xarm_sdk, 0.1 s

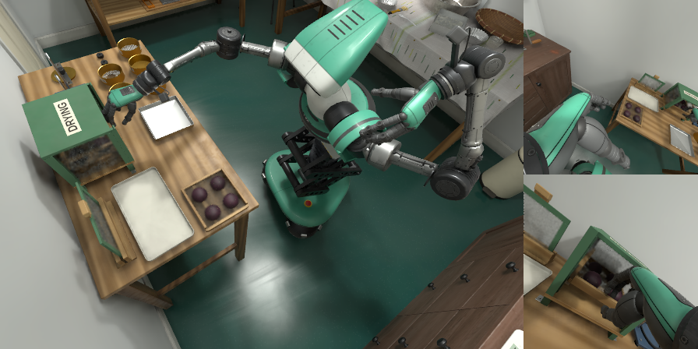R 839 -180 134, 46 9 -88, 87 15 47, 22, tips 15 28 124, 24 65 125, 7 65 125, -10 40 66, -22 39 59. L 244 286 432, 45 -63 -63, -66 -72 24, 96, tips 15 12 123, 21 -106 124, 4 -106 125, -13 -107 122, -28 -104 102. Base. Camera 699 576 891, -27 -43 -86, -91 41 8
right.set_servo_cartesian([838.7, -180.3, 134.3, 151.8, -0.5, 99.9])
right.set_gripper_position(192)
right.move_thumb(15.4, 28.4, 124.2)
right.move_index(24.2, 64.8, 125.3)
right.move_middle(6.6, 65.4, 125.1)
right.move_ring(-9.8, 40.0, 65.9)
right.move_little(-21.7, 39.4, 59.3)
left.set_servo_cartesian([244.1, 285.9, 432.3, 159.3, -47.4, -26.9])
left.set_gripper_position(850)
left.move_thumb(15.0, 12.0, 123.1)
left.move_index(21.1, -105.6, 124.2)
left.move_middle(3.9, -106.2, 125.3)
left.move_ring(-12.6, -106.9, 121.5)
left.move_little(-28.2, -104.4, 102.2)
base.move(0.0, 0.0, 0.0)

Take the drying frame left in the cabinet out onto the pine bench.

right.set_servo_cartesian([851.1, -179.4, 132.8, 151.8, -0.5, 99.9])
right.move_thumb(15.2, 28.1, 124.5)
right.move_index(24.2, 64.9, 125.3)
right.move_middle(6.5, 65.4, 125.0)
right.move_ring(-9.9, 40.0, 65.8)
right.move_little(-21.4, 39.2, 58.8)
left.set_servo_cartesian([244.0, 286.0, 432.3, 159.3, -47.5, -26.9])
